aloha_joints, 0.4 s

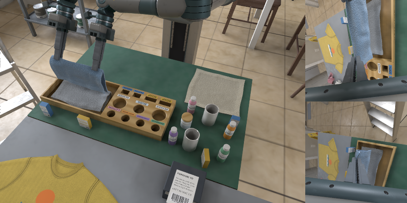R joints 90 62 -82 122 -119 76 -29, 660 -326 949, 63 2 -78, -78 -2 -63, 5. L joints 105 -3 -100 94 65 -86 12, 655 -147 949, 63 3 -78, -78 -3 -63, 5. Torso joints 591. Camera 1239 329 1579, -61 -24 -76, -38 92 2
[1.827, -0.059, -1.739, 1.638, 1.138, -1.494, 0.213, 0.04, 1.577, 1.082, -1.439, 2.128, -2.081, 1.333, -0.513, 0.04, 0.591]

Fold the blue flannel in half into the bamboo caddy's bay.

[1.803, -0.069, -1.821, 1.565, 0.962, -1.429, 0.219, 0.04, 1.501, 1.040, -1.442, 2.045, -2.290, 1.198, -0.485, 0.04, 0.591]
